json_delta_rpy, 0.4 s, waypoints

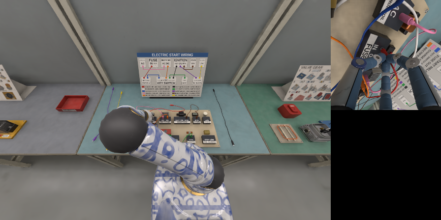R 438 280 77, 52 0 -85, 85 0 52, 1, tips 0 -9 147, 6 5 145, -8 4 145. Base. Head 0 55. Camera 12 151 770, 57 0 -82, 0 -100 0

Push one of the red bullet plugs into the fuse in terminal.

{"arm": {"position": {"x": -0.8, "y": 0.2, "z": -3.6}, "rotation": {"roll": 0.0, "pitch": 0.3, "yaw": 0.0}, "grip": 0.00, "thumb": {"thumb_x": 0.0, "thumb_y": 0.3, "thumb_z": 0.0}, "index": {"index_x": -11.3, "index_y": -4.8, "index_z": -6.8}, "middle": {"middle_x": 11.5, "middle_y": -5.0, "middle_z": -6.9}}}
